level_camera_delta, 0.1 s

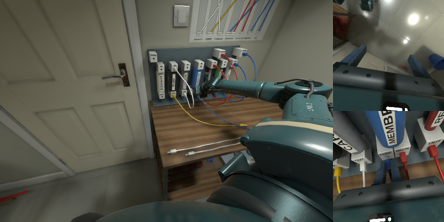R 201 378 677, -18 66 73, 97 1 23, 13. L -466 250 -72, 0 100 1, -83 1 -55, 110. Base. Head -34 38. Camera 460, 0 61 79, 100 0 0

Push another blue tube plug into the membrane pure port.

R498501506500500500487 L500500501 B500500500
